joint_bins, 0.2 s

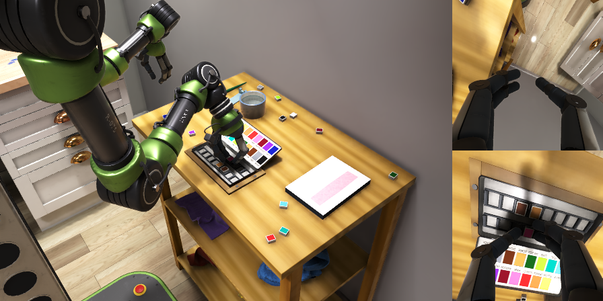R joints -31 5 96 -41 -106 -89, 458 -73 24, 0 0 -100, -34 94 0, 19, tips 0 -19 146, 12 16 146, -12 18 146. L joints 12 12 95 -42 -108 -94, 501 381 66, 0 0 -100, -35 94 1, 25, tips 0 22 145, 12 -20 146, -12 -20 146. Torso joints 697. Base. Camera -32 -770 771, 43 63 -65, 79 -61 -6

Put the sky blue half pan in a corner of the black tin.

128 128 128 128 128 128 39 128 128 128 128 128 128 128 127 128 128 128 128 128 128 128 50 128 128 128 128 128 128 128 128 128 128 128 128 128
